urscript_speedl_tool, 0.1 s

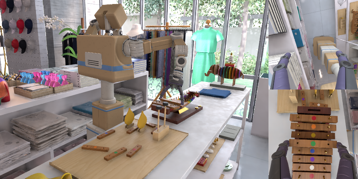R 224 389 1251, -26 92 -30, -76 0 65, 126, tips 0 -76 145, 0 75 146. L -147 243 2015, 0 100 0, 73 0 -69, 126, tips 0 75 146, 0 -74 147. Base. Camera 498, 0 25 97, 100 -1 0

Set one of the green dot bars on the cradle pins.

speedl(in_tool([-0.011, 0.001, 0.022, 0.00, 0.00, 0.00]), a=5) # right
rq_move(15) # right
set_thumb([0.000, 0.000, 0.000]) # right
set_index([0.000, 0.000, 0.000]) # right
speedl(in_tool([0.000, 0.000, 0.000, 0.00, 0.00, 0.00]), a=5) # left
rq_move(0) # left
set_thumb([0.000, 0.000, 0.000]) # left
set_index([0.000, 0.000, 0.000]) # left
set_base([0.000, 0.000, 0.00])
